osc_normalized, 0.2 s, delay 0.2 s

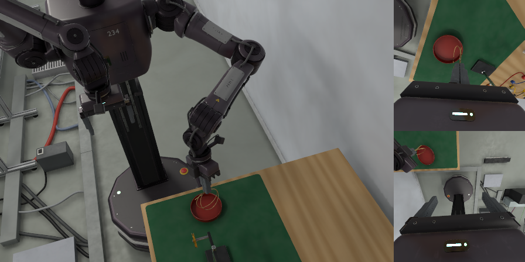R 373 -51 1198, 0 0 -100, 0 -100 0, 110. L 519 170 937, 28 -3 -96, 89 38 25, 0. Camera 1198 20 1985, -66 14 -74, 31 94 -10

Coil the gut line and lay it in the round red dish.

[0.000, 0.000, 0.000, 0.000, 0.000, 0.000, -1.00, 0.000, 0.000, 0.000, 0.000, 0.000, 0.000, 1.00]
